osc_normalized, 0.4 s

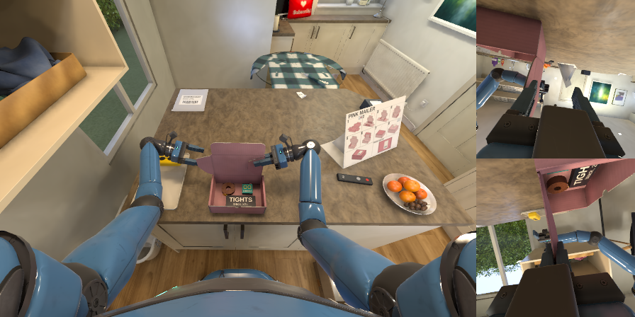R 551 -79 1101, -4 94 -34, -100 -4 0, 9. L 615 180 1059, 0 -94 -34, 100 0 0, 70. Base. Head 0 52. Camera 106 0 1686, 62 0 -78, 0 -100 0

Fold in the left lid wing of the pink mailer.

[0.000, 0.000, 0.000, 0.000, 0.000, 0.000, 1.00, -0.328, -0.085, 0.024, 0.000, 0.000, 0.000, -0.50, 0.000, 0.000, 0.000, 0.000, 0.000]
